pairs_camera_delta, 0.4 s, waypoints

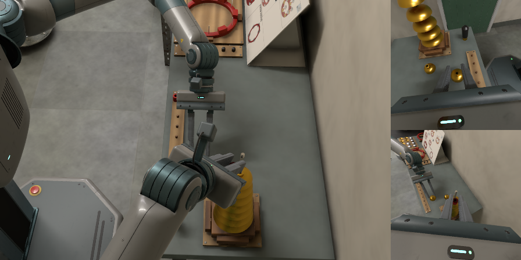R 75 66 896, 43 -7 90, 80 50 -34, 17. L 12 58 1255, -3 98 19, -100 -3 2, 33. Base. Camera 1134, 0 -56 -83

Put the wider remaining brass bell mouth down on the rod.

R: position x=+19 y=-36 z=-4 rotation rx=-0.1 ry=+0.0 rz=+0.0 grip=-6 | L: position x=+0 y=+12 z=+19 rotation rx=+0.0 ry=+0.0 rz=+0.0 | base forward=+0 left=+0 turn_left=+0.0
